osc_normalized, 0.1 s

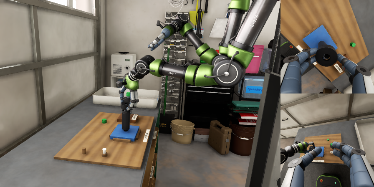R 508 -232 1247, 70 21 -68, 11 -98 -19, 27, tips 0 -23 145, 12 21 146, -12 21 146. L 597 -1 971, 20 -6 -98, 75 -64 19, 46, tips 0 31 145, 12 -32 146, -12 -31 146. Base. Camera 381 1000 1295, 14 -96 -25, -99 -15 3

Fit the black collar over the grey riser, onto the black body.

[0.000, 0.000, 0.000, 0.000, 0.000, 0.000, 0.56, 0.000, 0.000, 0.000, 0.000, 0.000, 0.000, 0.000, 0.000, 0.000, 0.004, -0.002, 0.002, 0.000, 0.000, 0.000, 0.51, 0.000, 0.000, 0.000, 0.000, 0.000, 0.000, 0.000, 0.000, 0.000, 0.000, 0.000, 0.000]
